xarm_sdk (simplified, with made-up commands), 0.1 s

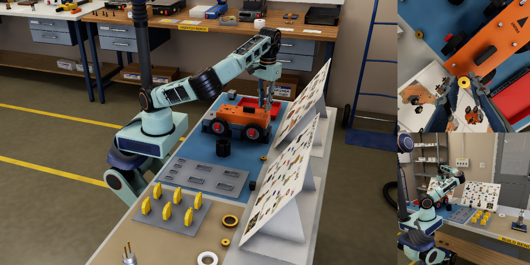R 452 158 160, 0 0 -100, -90 44 0, 24. Base. Camera 718 -1201 848, -33 79 -51, 93 37 -3
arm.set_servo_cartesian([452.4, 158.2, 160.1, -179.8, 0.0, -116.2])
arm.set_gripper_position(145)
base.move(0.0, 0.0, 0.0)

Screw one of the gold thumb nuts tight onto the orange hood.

arm.set_servo_cartesian([451.9, 166.8, 155.8, -179.8, 0.0, -116.0])
arm.set_gripper_position(0)
